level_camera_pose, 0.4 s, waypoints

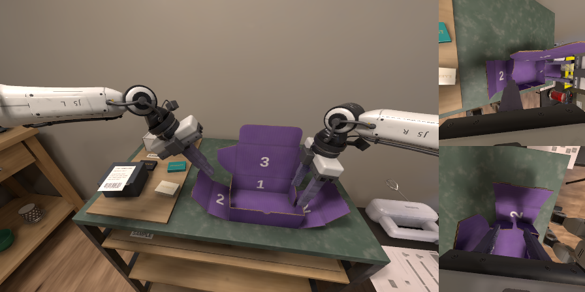R 253 412 343, -10 99 3, -13 2 -99, 66. L -30 336 360, 55 84 6, 84 -55 1, 0. Base. Camera 1374, 0 57 82, 100 0 0
R563603336490599503487502401066 L493584340555584506584445501000 B500500500

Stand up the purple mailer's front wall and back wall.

R564609335491600500488499401068 L470594344552585510586448500000
